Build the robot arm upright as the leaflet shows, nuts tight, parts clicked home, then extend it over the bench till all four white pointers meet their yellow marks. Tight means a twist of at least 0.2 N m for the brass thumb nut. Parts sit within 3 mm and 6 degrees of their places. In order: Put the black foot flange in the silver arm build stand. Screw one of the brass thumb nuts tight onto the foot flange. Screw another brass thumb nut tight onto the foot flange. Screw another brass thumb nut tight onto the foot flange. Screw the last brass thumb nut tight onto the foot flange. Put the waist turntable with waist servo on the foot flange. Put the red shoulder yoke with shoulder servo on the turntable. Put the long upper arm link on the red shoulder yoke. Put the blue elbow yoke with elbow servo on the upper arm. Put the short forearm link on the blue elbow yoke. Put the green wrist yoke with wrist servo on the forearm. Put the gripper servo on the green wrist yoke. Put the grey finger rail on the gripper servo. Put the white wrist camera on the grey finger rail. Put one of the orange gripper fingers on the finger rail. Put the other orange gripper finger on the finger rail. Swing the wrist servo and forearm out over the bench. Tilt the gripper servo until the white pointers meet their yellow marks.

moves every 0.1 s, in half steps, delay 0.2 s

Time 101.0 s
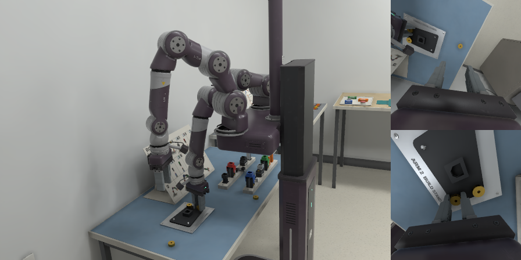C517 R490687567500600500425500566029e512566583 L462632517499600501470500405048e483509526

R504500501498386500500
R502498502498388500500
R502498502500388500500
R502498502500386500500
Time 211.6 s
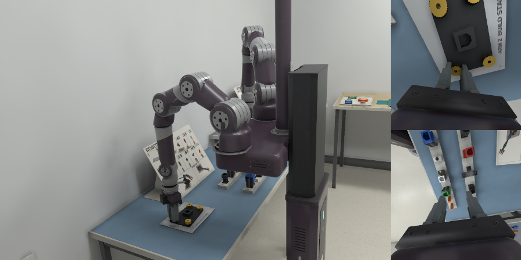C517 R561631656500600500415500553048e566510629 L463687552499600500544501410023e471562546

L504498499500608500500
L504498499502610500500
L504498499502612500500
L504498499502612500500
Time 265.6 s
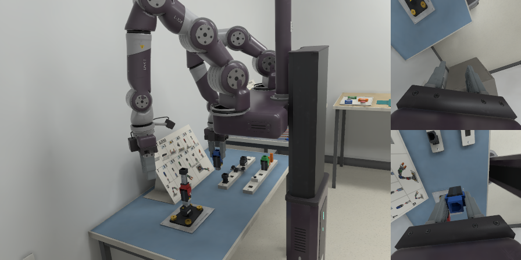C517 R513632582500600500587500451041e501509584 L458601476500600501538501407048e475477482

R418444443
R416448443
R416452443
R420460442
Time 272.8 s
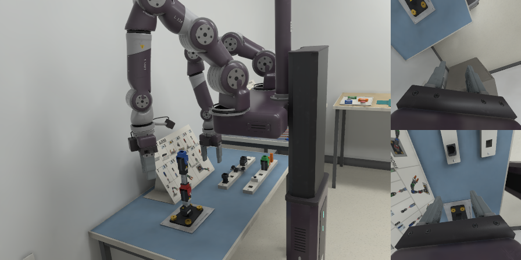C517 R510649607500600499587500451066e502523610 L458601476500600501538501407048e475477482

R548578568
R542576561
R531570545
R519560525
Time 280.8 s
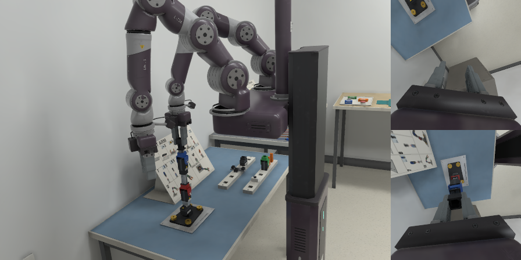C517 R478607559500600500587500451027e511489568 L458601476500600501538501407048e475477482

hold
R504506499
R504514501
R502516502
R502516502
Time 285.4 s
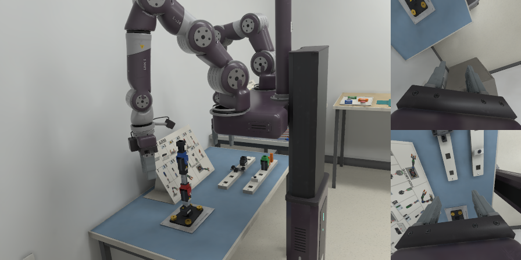C517 R526634622499600499587500450074e532507619 L459601476500600501538501407048e475477482

R578544564
R579546562
R581548562
R583548559
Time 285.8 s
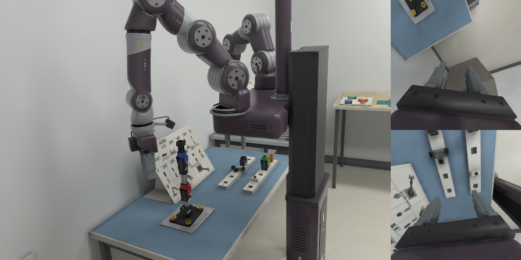C517 R542644636499600499587500450074e546517630 L459601476500600501538501407048e475477482

R584548557
R586550555
R588550552
R585550549
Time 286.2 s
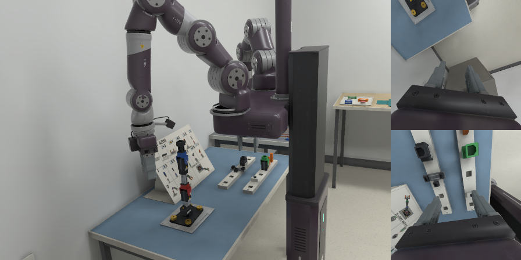C517 R560655648499600499587500450074e562528641 L459601476500600501538501407048e475477482

R579550542
R557548530
R534546518
R514542509
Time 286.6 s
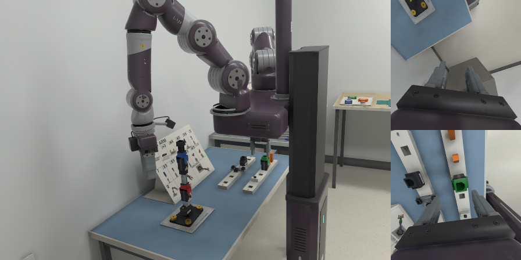C517 R575664656499600500587500450074e577539649 L459601476500600501538501407048e475477482

R505536503
R500520502500500500500
R500506500
hold
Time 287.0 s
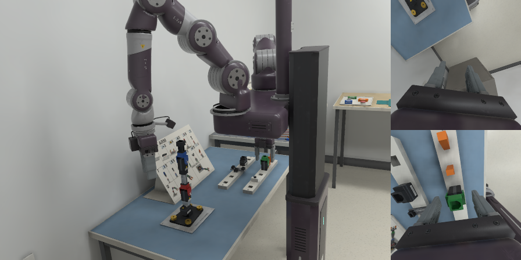C517 R582674659500600500587500450074e581549651 L459601476500600501538501407048e475477482

hold
hold
hold
hold
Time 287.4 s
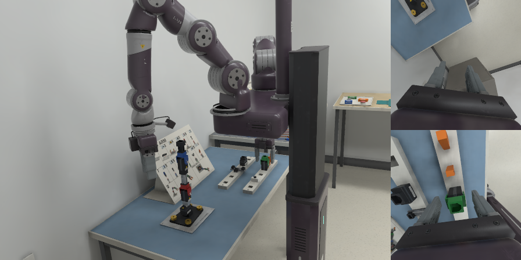C517 R582676660500600500587500450074e581549651 L459601476500600501538501407048e475477482

hold
R500500498
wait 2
R500498500
hold
R500498498500500500460
R500498498500500500460
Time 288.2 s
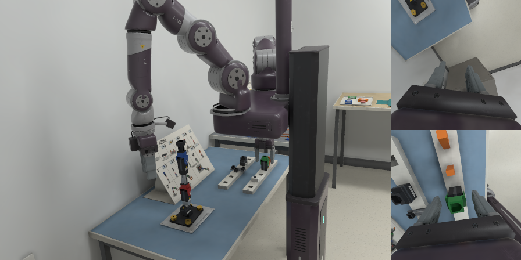C517 R581676660500600500587500450074e581550651 L459601476500600501538501407048e475477482

R500498498500500500461
hold
hold
hold
hold
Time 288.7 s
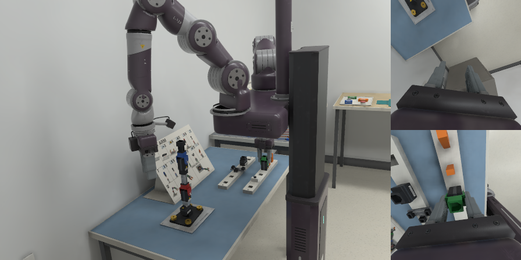C517 R581676659500600500587500450041e580549651 L459601476500600501538501407048e475477482

hold
R500488500
R500474498
R491460496
R478452492
R454440482
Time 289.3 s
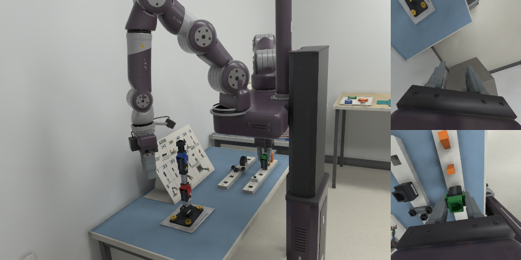C517 R581672659500600500587500450041e580547651 L459601476500600500538501407048e475477482

R433432472
R426430463
R421428458
R424430454
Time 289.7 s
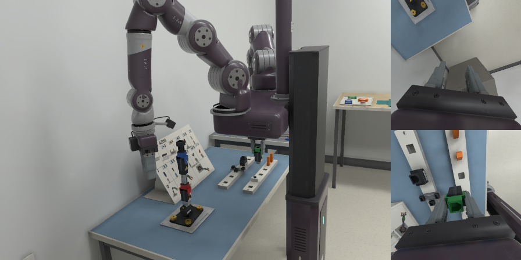C517 R570659656501600500587500450041e572535647 L459601476500600500538501407048e475477482

R425430449
R427430447
R426432445
R427432441498498500500
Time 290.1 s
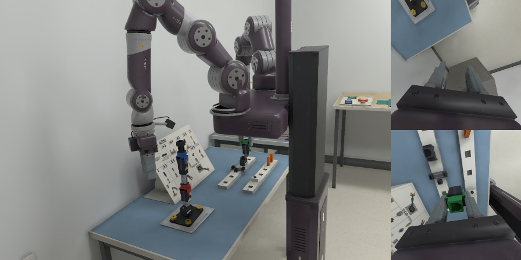C517 R553644646501600501587500450041e558520638 L459601476500600500538501407048e475477482

R431434438
R433434438498500502500
R434436435498500502500
R436438433
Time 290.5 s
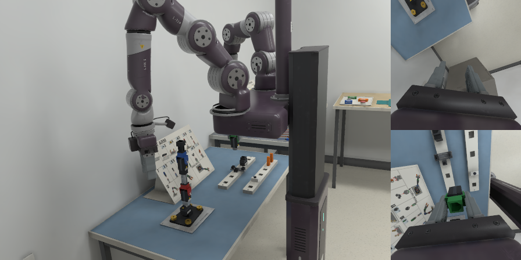C517 R538630634501600501587500451041e545505627 L459601476500600500538501407048e475477482

R438440431
R439440428
R441442428
R448450433
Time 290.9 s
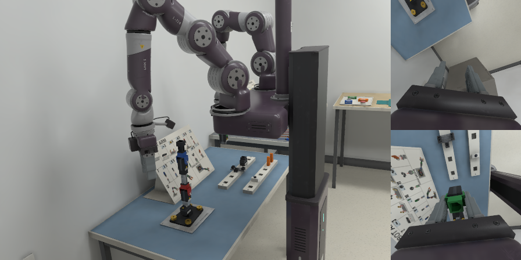C517 R523616620500600501587500451041e534492614 L459601476500600500538501407048e475477482

R455458437498500500500e445458456 Le500500502
R457460435e463462448 Le502500500
R453456426e491466434
R451454418e513472428
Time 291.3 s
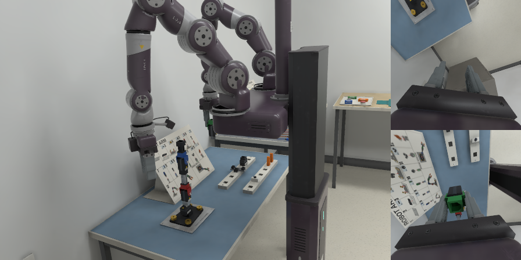C517 R511604605500600501587500451041e523479603 L458601476500600501538501407048e475477482

R446448413
R442450413
R441452414
R442458413
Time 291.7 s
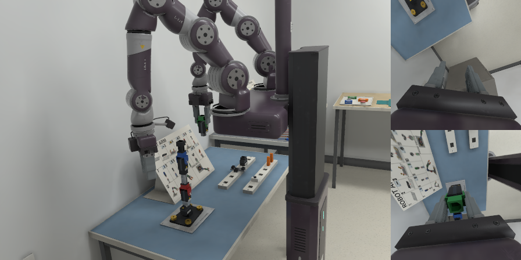C517 R500594588500600501587501451041e524472589 L459601476500600501538501407048e476477482

R440460412498500500500
R438466410
R439472416
R447482429
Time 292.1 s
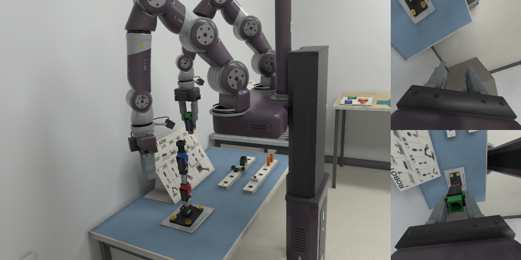C517 R487585570500600501587500451041e526471578 L458601476500600501538501407048e476477483

R462490450
R476494470
R490498490
R500498498
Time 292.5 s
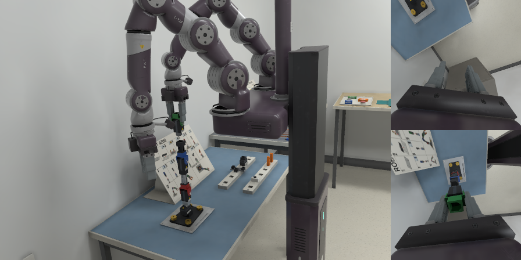C517 R476582556500600501587500451041e523474570 L458601476500600501538501407048e476477483

hold
hold
hold
hold
R504498501
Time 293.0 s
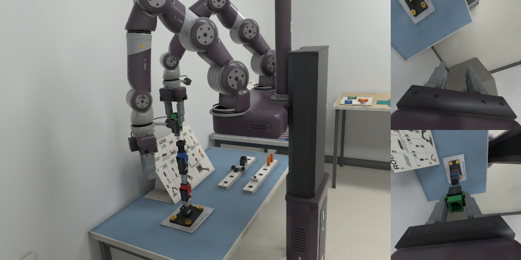C517 R476582555500600500587500451041e522475570 L459601476500600501538501407048e476477483

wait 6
R505502507
R508506511
R511510514
R511512516
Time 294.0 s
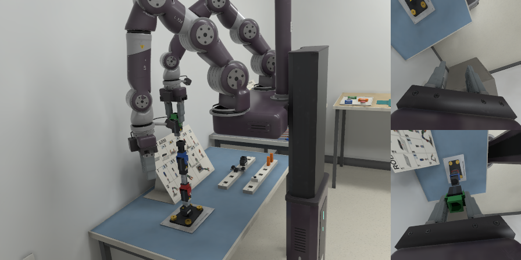C517 R476582556500600500587500451041e522475570 L458601476500600501538501407048e476477483

R509516513
R505518507
R505520503
R504520501
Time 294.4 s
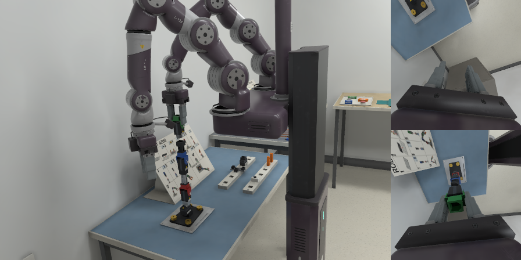C517 R477586559500600500587500451041e521476571 L459601476500600501538501407048e476477483

R502516502
R502510502
hold
R504500501
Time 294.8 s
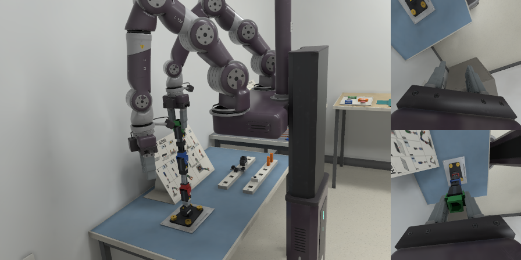C517 R477590559500600500587500451041e518478570 L458601476500600501538501407048e476477483

hold
hold
R502506500
R502512502
R504516501
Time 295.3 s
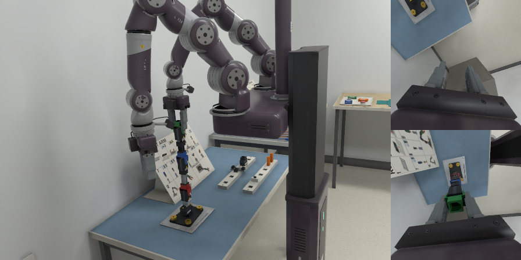C517 R478591559500600500587500451041e518478570 L459601476500600501538501407048e476477483

R504516501
R504520501
R504524501
hold
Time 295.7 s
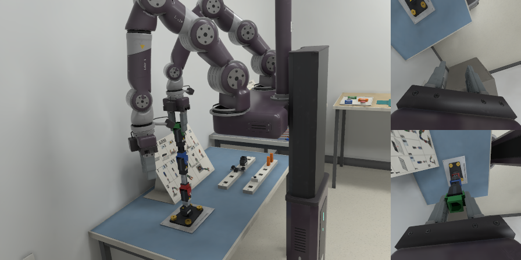C517 R477593559500600500587500451041e517479570 L459601476500600501538501407048e475477483

hold
hold
hold
R505512503
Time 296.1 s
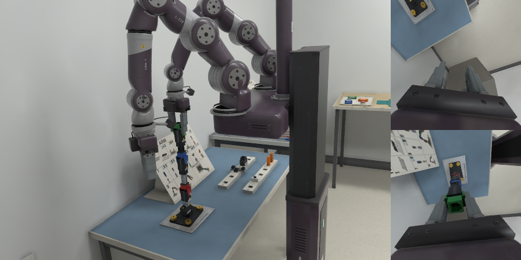C517 R477593558499600500587501451042e517480570 L459601476500600501538501407048e475477482

R505504503
R503498504
R505492503
hold
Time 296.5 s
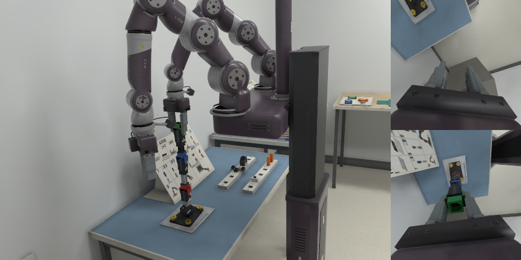C517 R477593559499600500587501451041e517480570 L459601476500600501538501407048e476477482

hold
hold
hold
R504494501502500498525
R502496502
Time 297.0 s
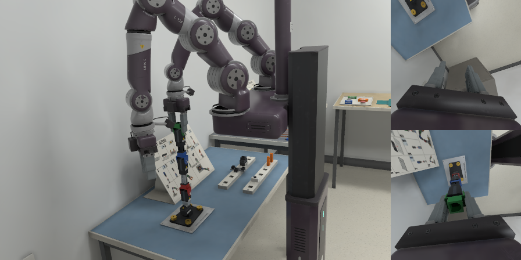C517 R477593559499600500587500451041e517479570 L458601476500600501538501407048e476477483

R504498501
R504500501
R502488502
R505476503
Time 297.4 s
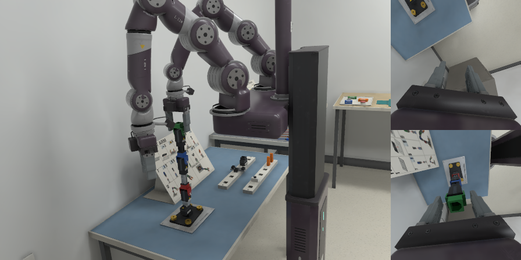C517 R478593559500600500587500451066e517479570 L459601476500600501538501407048e476477483

R514478518
R525490534
R537508556
R549526574
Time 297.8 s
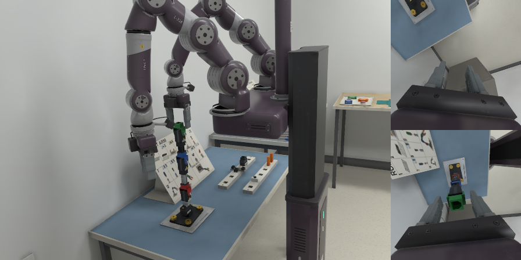C517 R479589561500600500587500451066e519477571 L458601476500600501538501407048e476477483

R554538581
R557544583500500500500
R555548585
R555550585
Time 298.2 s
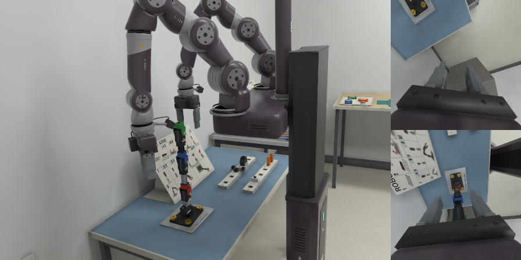C517 R489596576500600500587500451066e520476579 L459601476500600501538501407048e476477483

R554550581
R554552581
R554554581
R554552579e479544583 Le502500500
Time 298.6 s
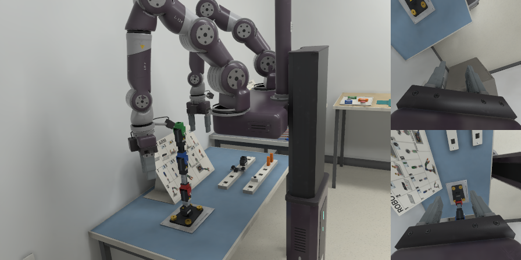C517 R500607594500600500587500451066e516481591 L458601476500600501538501407048e476477482

R552552580e487548590
R548552580500500502500
R552556580
R554554577
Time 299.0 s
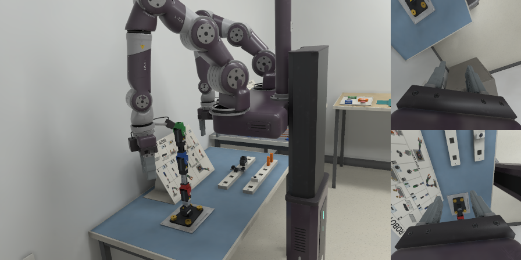C517 R511618611500600499587499451066e512490608 L458601476500600501538501407048e476477482

R552554578
R552558578
R550558578
R550558578
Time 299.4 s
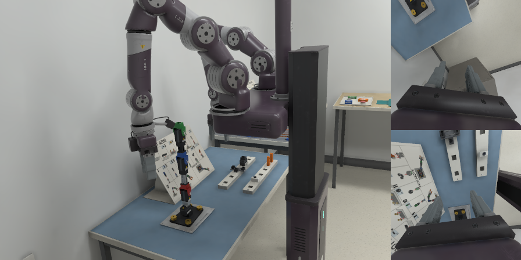C517 R521630628500600499587500451066e517502629 L459601476500600501538501407048e476477482

R552558578
R550558578
R549558576
R549560576
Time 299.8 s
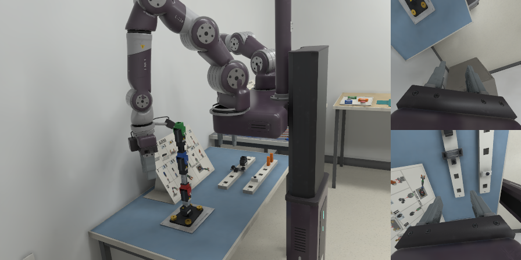C517 R532643645500600499587500451066e529515647 L459601476500600501538501407048e476477482

R547560576
R547560576
R547560576
R547562576
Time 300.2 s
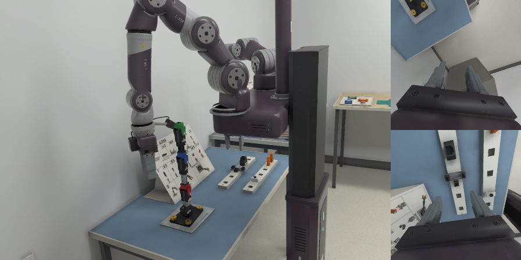C517 R541654659500600499587500451066e542528657 L459601476500600501538501407048e476477482

R545562573
R541560565
R531556547
R519548525
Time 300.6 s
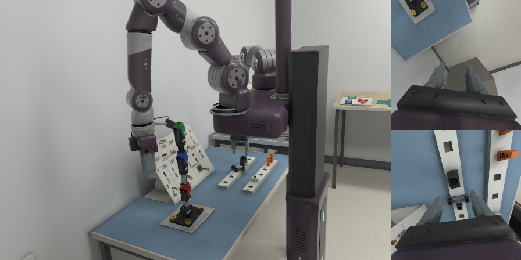C517 R552669677500600499587499451066e554542662 L459601476500600501538501407048e476477482

R508540511
R502534502
R500520500
hold
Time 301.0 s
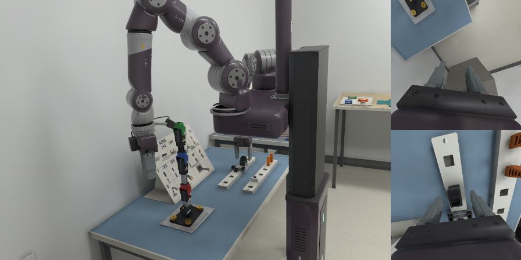C517 R555679682500600499587499451066e559555661 L459601476500600501538501407048e476477482

R500498500
hold
hold
hold
hold
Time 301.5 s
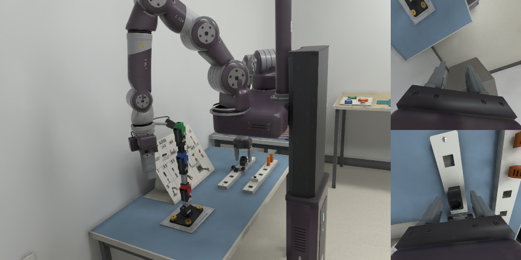C517 R555681682500600500587500451066e559558660 L459601476500600501538501407048e476477482

hold
R500498498
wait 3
R502498498500500500460
R500498498500500500460
R500498498500500500460
R500498498500500500472
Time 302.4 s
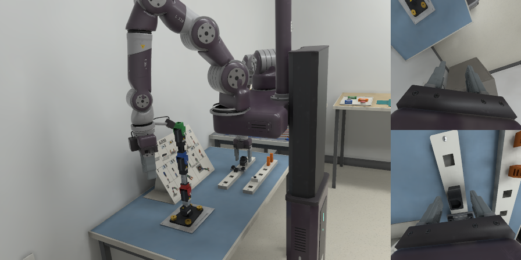C517 R555681681500600500587500451052e559558660 L459601476500600501538501407048e476477482

hold
hold
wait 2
R502486500
R502472498
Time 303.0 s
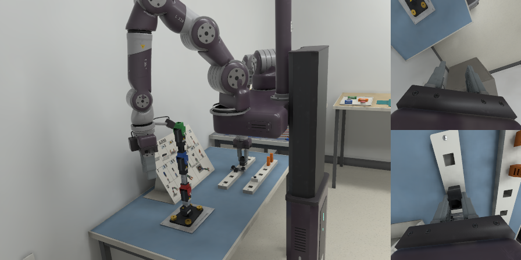C517 R555681681500600500587500451028e559558660 L459601476500600501538501407048e476477482

R496458491
R490448480
R479434463
R469424447
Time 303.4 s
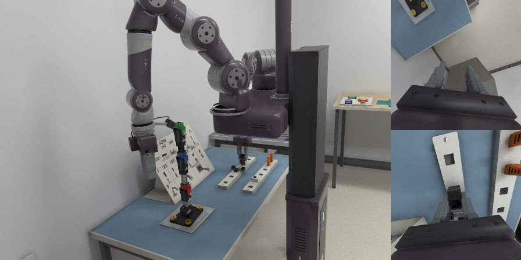C517 R555676681500600500587500451028e558552661 L459601476500600500538501407048e476477482

R463418436
R460418430498500500500
R460420430
R460422430e446422476 Le502500500
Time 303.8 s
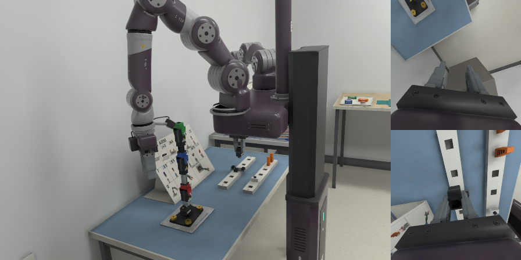C517 R548661671500600501587501451028e551535661 L459601476500600500538500407048e476477482

R460422428
R458422429
R457424427
R457426427
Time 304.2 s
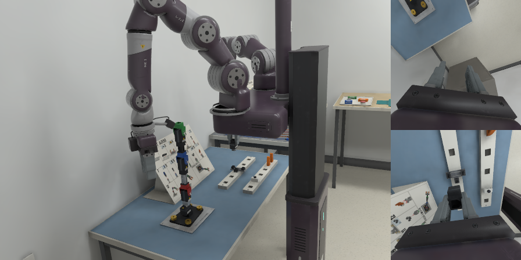C517 R539644656500600501587500451028e540517655 L459601476500600500538501407048e476477483

R458426429
R458426429
R457428427
R457430427
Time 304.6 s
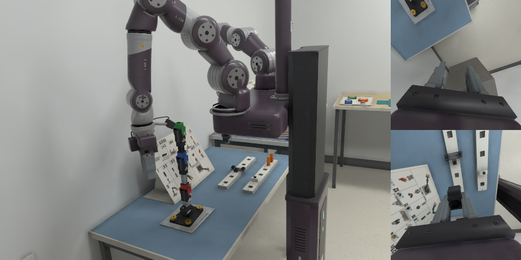C517 R529628641500600501587500451028e529501641 L459601476500600500538501407048e476477483

R455430427
R455430427
R455430427
R457434427e519446407
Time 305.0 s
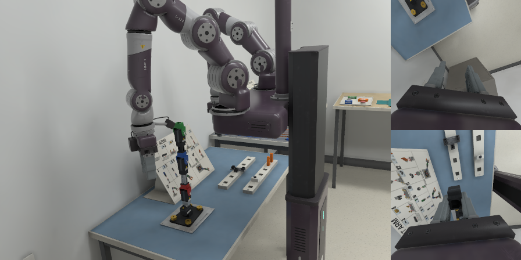C517 R520613625500600501587500451028e523486622 L459601476500600500538501407048e476477483

R455434425 Le498500502
R452432422e527454419
R450434420e529462427
R450440420e529472437
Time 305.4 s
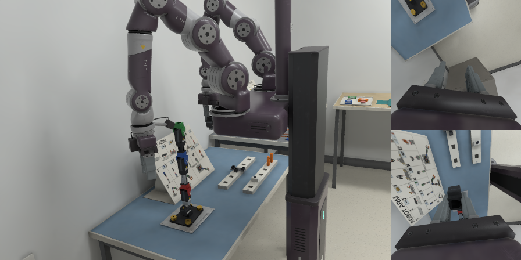C517 R510598609500600501587501451028e526474603 L459601476500600501538501407048e476477483

R450438420498500500500e524476446
R450442420e519482453
R448444418e512490459
R447446415e505496462
